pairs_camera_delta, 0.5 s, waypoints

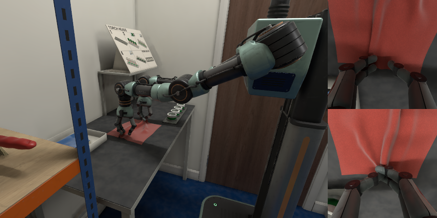R -120 61 1095, -4 94 34, -94 -15 30, 0, tips 0 -3 141, 12 -6 142, -12 0 146. L -198 119 926, -4 94 34, 94 14 -30, 23, tips 0 20 146, 12 -19 147, -12 -20 147. Base. Camera 1216, 3 -94 -34

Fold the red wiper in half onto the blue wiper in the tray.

R: position x=-1 y=-3 z=-1 rotation rx=+0.0 ry=+0.0 rz=-0.1 thumb thumb_x=+0 thumb_y=+18 thumb_z=-11 index index_x=+0 index_y=-13 index_z=-7 middle middle_x=+0 middle_y=-21 middle_z=-12 | L: position x=+0 y=-3 z=-1 rotation rx=+0.0 ry=+0.0 rz=+0.1 grip=-1 thumb thumb_x=+0 thumb_y=+0 thumb_z=+0 index index_x=+0 index_y=+1 index_z=+0 middle middle_x=+0 middle_y=+0 middle_z=+0 | base forward=+0 left=+0 turn_left=+0.0
